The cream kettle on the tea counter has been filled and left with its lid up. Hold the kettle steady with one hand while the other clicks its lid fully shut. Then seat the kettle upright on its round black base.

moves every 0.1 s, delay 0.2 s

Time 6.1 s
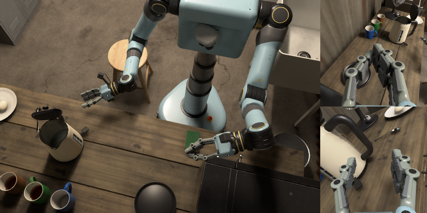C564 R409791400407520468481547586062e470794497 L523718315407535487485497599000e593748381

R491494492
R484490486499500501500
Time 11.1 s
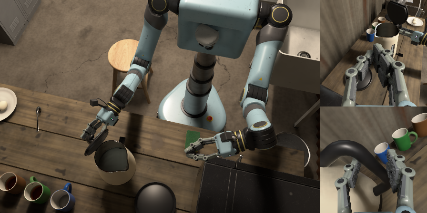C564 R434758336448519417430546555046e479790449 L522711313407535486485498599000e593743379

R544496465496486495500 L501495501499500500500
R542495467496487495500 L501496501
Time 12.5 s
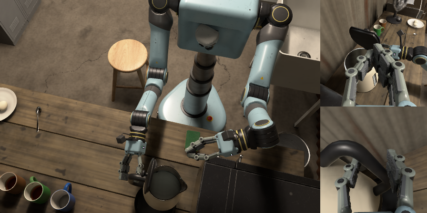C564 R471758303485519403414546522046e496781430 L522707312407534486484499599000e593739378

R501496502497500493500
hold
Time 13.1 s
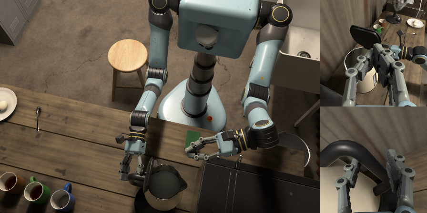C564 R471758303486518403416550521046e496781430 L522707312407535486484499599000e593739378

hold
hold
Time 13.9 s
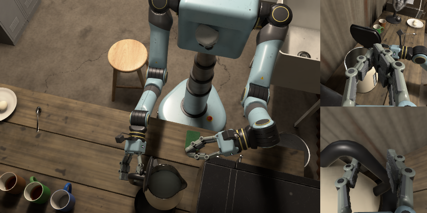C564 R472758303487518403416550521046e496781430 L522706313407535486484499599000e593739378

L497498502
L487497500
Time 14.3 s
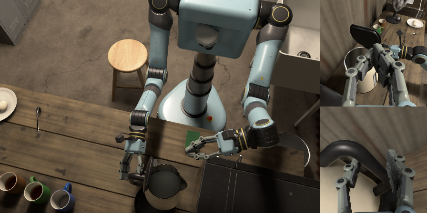C564 R472758303486518403416550521046e496781430 L521706313407534486484499599000e591738378

L462496496500498500500
R501496502498500494500 L458496495500498500500
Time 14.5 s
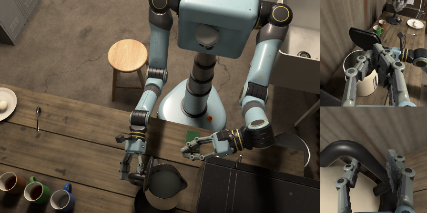C564 R472758303486518403416550521046e496781431 L515706312407535485484500599000e587736379

L456497495500497500500
L456500495499496500500
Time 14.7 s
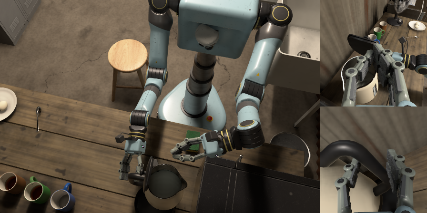C564 R472758303486518403416550521046e496781431 L506706310408535484483499599000e583730380

L458503496
L465507496499497501500
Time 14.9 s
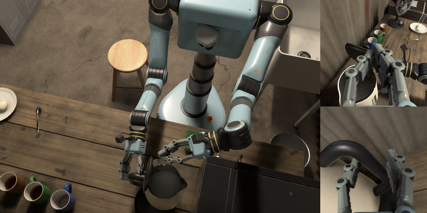C564 R472758303487518403416551521046e496781431 L497706309408535483481499598000e578725381

L474511497
L484514499
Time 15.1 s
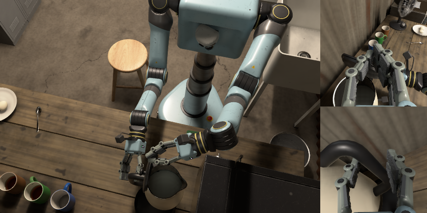C564 R472758303486518403416551521046e496781431 L488707308408535481480499598000e575719382

L495512500500499500500
L508507500
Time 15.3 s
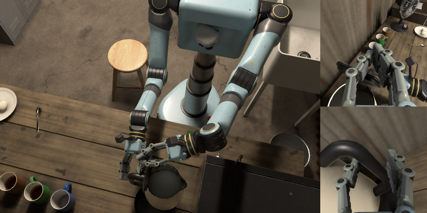C564 R472758303487518403416551521046e496781431 L483710307408534480478500598000e574718383

L519502499
L528501497
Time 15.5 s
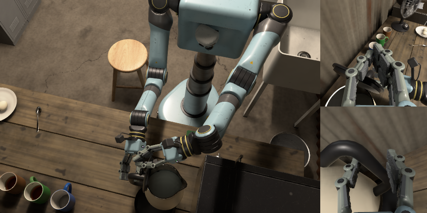C564 R472758303487518403416551521046e496781431 L482713307408534479478499598000e574720383

L532505496
L533511496
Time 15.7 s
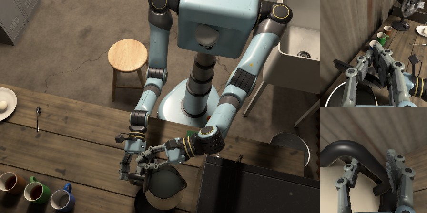C564 R472758303487518403416551521046e496781431 L487713306408534479478499597000e576725382

L533518497
L530523498
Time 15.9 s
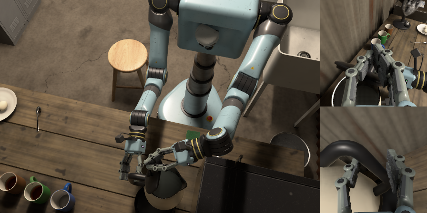C564 R472758303487518403416551521046e496781431 L492714305408534479477499597000e578727382

L526526498
L520526499
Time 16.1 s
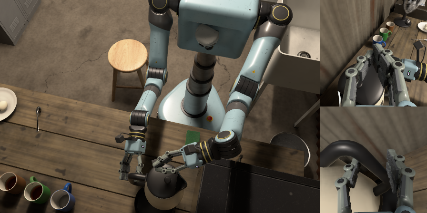C564 R472758303487518403416551521046e496781431 L501719303408534479477499597000e583736381

L514525500
L509521501
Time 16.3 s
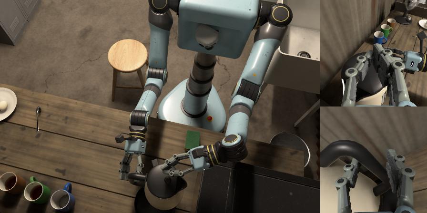C564 R472758303487518403416551521046e496781431 L506725302408534479477499597000e585741382

L505516501
L503510502
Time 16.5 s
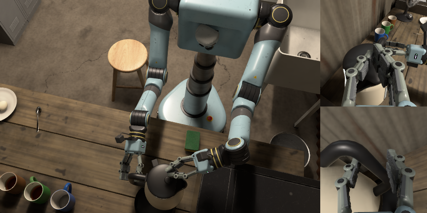C564 R472758303487518403416551521046e496781431 L508731302408534479477499597000e587745382

L501506502
L500503502
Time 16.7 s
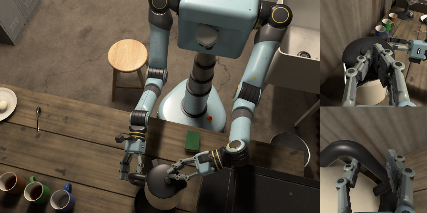C564 R472758303486518403416550521047e496781431 L509733302408534479478499597000e587746383

L500501502
hold
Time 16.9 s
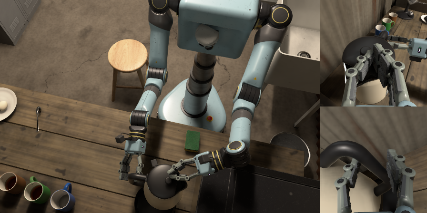C564 R471758303486518403416549521047e496781431 L509734302408534479478500597000e587746383

hold
L502490502501498497540
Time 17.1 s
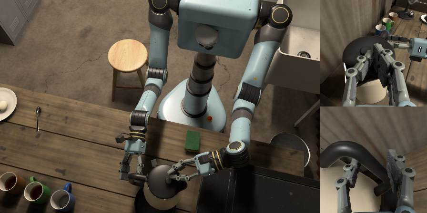C564 R471758303486518403415549521047e496781431 L509734302408534479478500597000e587746383

L505479503502496495540
R498497500498501493500 L513469505502494494540
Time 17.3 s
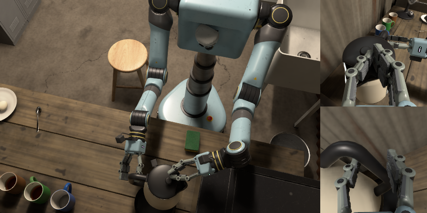C564 R472758303486518403415549521047e496781431 L509734302409535479477499597000e587746383

R494501498498501494500 L523468507502493492540
R490504494497501494500 L535471509503493492540
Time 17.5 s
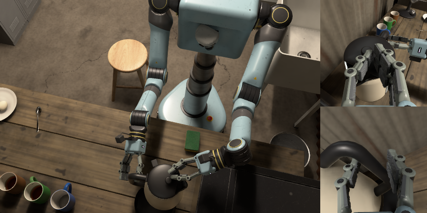C564 R472757303487517402417551521047e496781430 L510731302410538477475499597007e587745382

R489508491497502494500 L544475511503493492540
R488514489498502495500 L550482512503494493540
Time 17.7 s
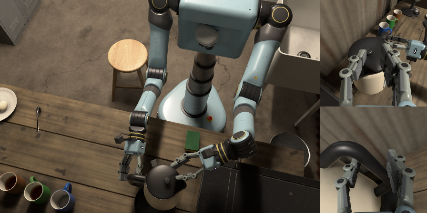C564 R470759302486517402417552521047e494781430 L516723303415544472469499595041e588743381

R489520488498502495500 L551487513502495494540
R490523490499502495500 L548493513502496494528
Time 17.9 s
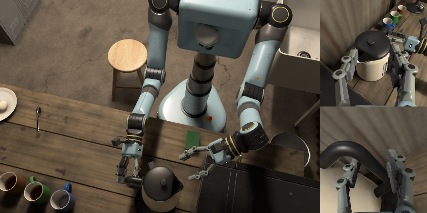C564 R467762299485516402418553521047e493779429 L526718305419549469463499593070e592743380

R493524494499502495500 L543496512502497495500
R496521497 L536497510502498496500
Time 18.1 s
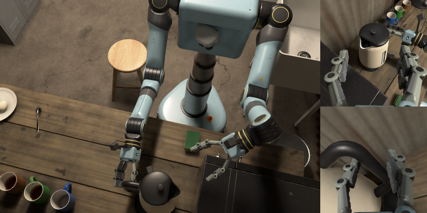C564 R464767296484515402419554522047e491778428 L537716308422553466460499592098e597745379

R499517499 L529498509501498497500
R500510501 L517498506
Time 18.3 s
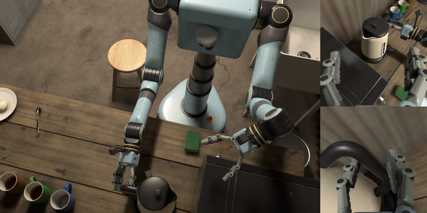C564 R463773295483515403419554523047e491778428 L546716310425556465458500591104e602746378

R500506502
hold
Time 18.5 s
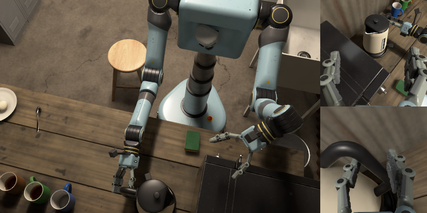C564 R463777294482516403419553523047e491778428 L551716311426557464456500590104e604747378

R501498502
hold
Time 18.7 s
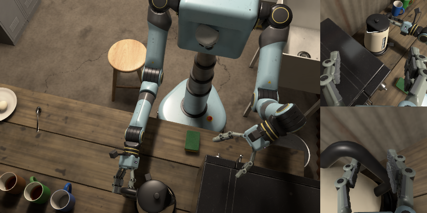C564 R462778294483516403419554523047e491778428 L551716311426558464456500590104e604747378

hold
hold
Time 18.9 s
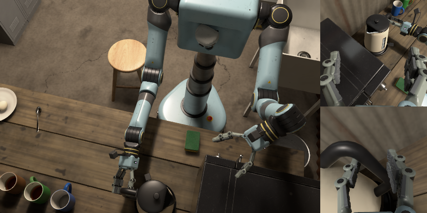C564 R462779294482516403419553523047e491778428 L551716311426558465456500590104e604746378

hold
R501496502
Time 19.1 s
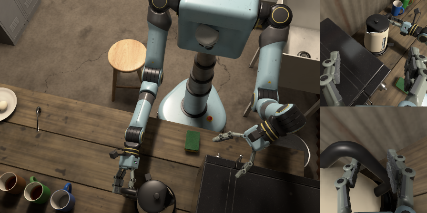C564 R463778294483516403419554523047e491778428 L551716311426558465457500590104e604746378

R501498502
R500499502
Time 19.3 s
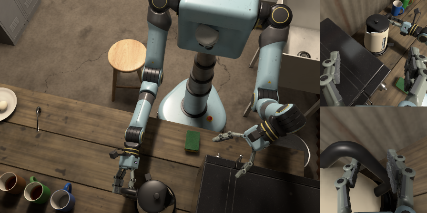C564 R462779294483516403419553523047e491778428 L551716311426558465457500590104e604746378

R500499503
R500499503497500496500
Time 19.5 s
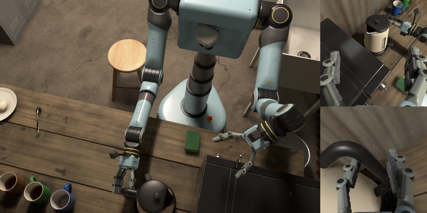C564 R463779294483516403419554523047e491778428 L551716311426558465457500590104e604746378

R501499503
R501500503
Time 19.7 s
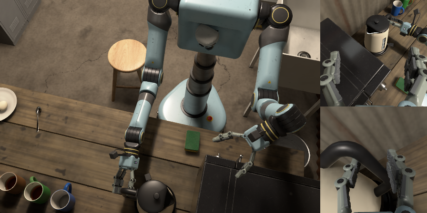C564 R462780294482516403419553523047e491779428 L551716311426558465457500590104e604746378

R501499502
R501499502
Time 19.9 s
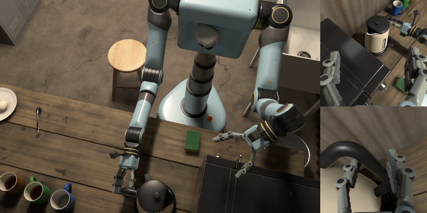C564 R462781295482515403418553523047e491779429 L551716311426558465457500590104e604746378

R501499501
R501500502
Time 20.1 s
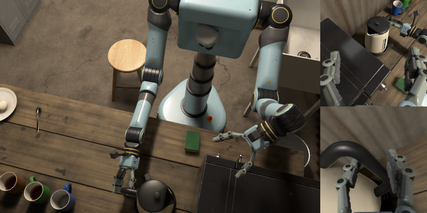C564 R462782295483515403418553523047e491779429 L551716311426558465457500590104e604746378

R501499502
R501499502
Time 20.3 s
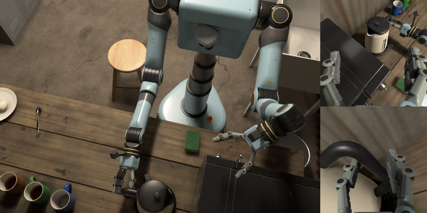C564 R462782295483515403418553523047e491779429 L551716311426558465457500590104e604746378

R500500502
R501502501
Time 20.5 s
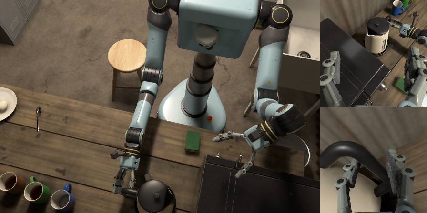C564 R462783295482515403418553523047e491779429 L551716311426558465457500590104e604746378

R501496501
hold
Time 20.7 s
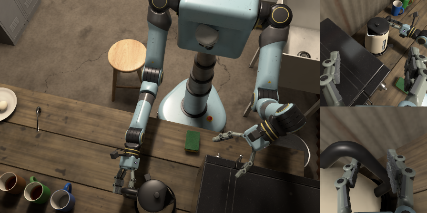C564 R462783295483514403419554522047e491779429 L551716311426558465457500590104e604746378

hold
hold
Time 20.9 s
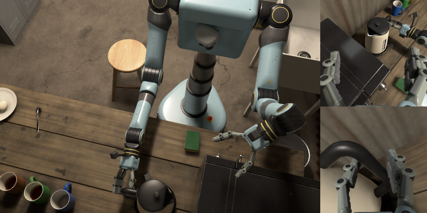C564 R462783295482515403419554523047e491779429 L551716311426558465457500590104e604747378

hold
hold
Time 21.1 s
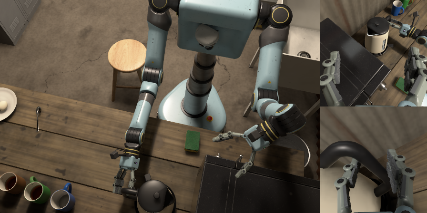C564 R462783295483515403419553523047e491779429 L551716311426558465457500590104e604747378

R501499501500500501514
hold
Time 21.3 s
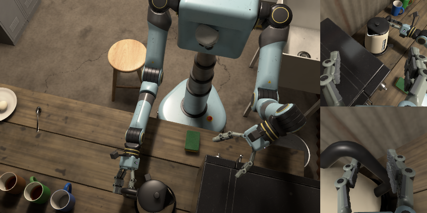C564 R462783295483515403419553523047e491779429 L551716311426558465457500590104e604746378

R500500502
hold
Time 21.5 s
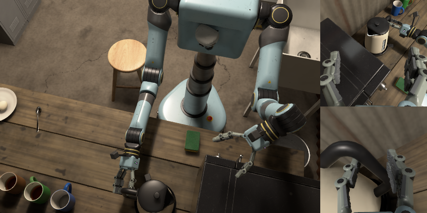C564 R463782294482514403417551523051e491779428 L551716311426558465457500590104e604746378

hold
hold
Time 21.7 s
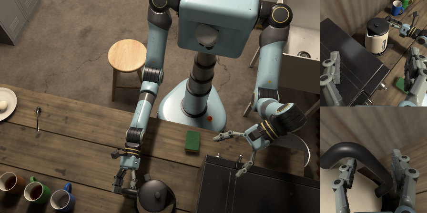C564 R462782295482514403418552523062e491779429 L551716311426558465457500590104e604746378

hold
hold
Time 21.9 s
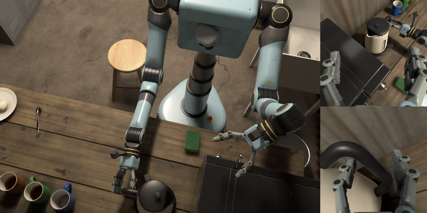C564 R462783295482515403418553523062e491779429 L551716311426558465457500590104e604746378

R500500502
R501498508
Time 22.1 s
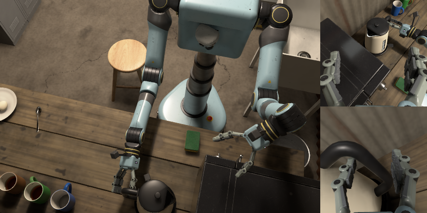C564 R462783295482515403418553523062e491779429 L551716311426558465457500590104e604746378

R503496516
R504495525
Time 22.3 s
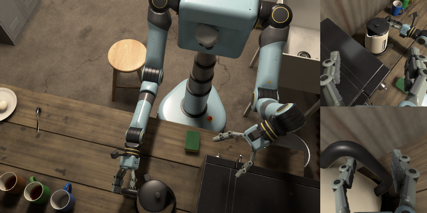C564 R462783295482515403418553523062e491780430 L551716311426558465457500590104e604746378

R504493531
R503488538500501500500
